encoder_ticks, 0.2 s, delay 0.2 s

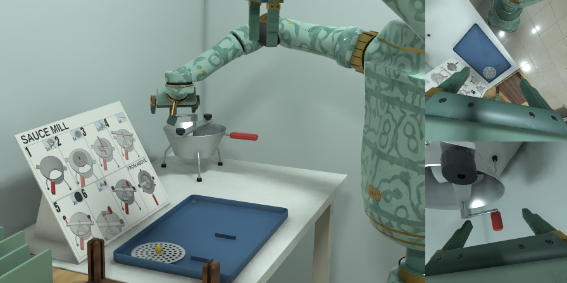R joints 113 54 -141 74 -155 102 -89, 485 -648 198, -8 -85 -53, 100 -8 -1, 110. L joints 138 1 -100 68 -89 122 -155, 410 -35 472, 0 0 -100, 0 100 0, 110. Torso joints 385. Base. Camera 841 1307 612, -23 -94 -25, -97 23 1
3334,2663,442,2890,289,3208,1031,110,3623,2056,915,2823,1038,3441,282,110,385,0,0,2048

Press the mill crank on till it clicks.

3326,2674,446,2896,286,3197,1047,110,3622,2054,914,2820,1038,3442,280,110,385,0,0,2048
